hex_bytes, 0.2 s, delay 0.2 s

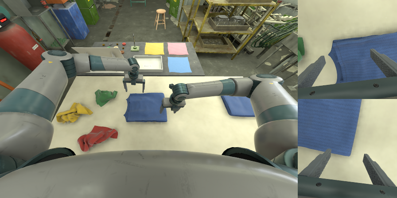R 136 654 300, -7 100 5, 100 7 5, 90. L -117 667 498, -7 100 0, 100 7 0, 126. Base. Head 0 58. Camera 1599, 0 85 53, 100 0 0

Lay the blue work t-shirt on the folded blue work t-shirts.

7EE8167F67E97F68084B4800800800800800800037800800800800800
